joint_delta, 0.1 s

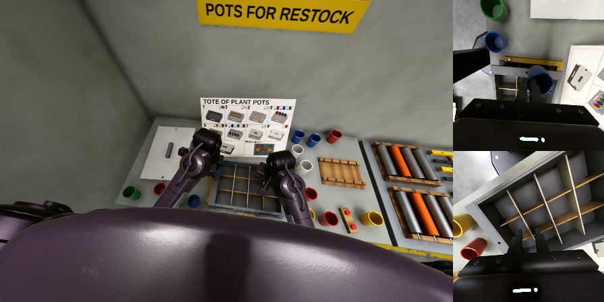R joints -14 5 -19 117 0 -102 -138, 354 -123 111, 0 1 -100, 38 92 1, 25. L joints -6 7 -27 120 9 -112 -70, 363 98 162, -1 1 -100, 100 0 -1, 5. Torso joints 878. Base. Camera 120 9 752, 50 7 -86, 13 -99 0

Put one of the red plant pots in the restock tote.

R462490584526518508488493 L558467440434496510558495 B500500500
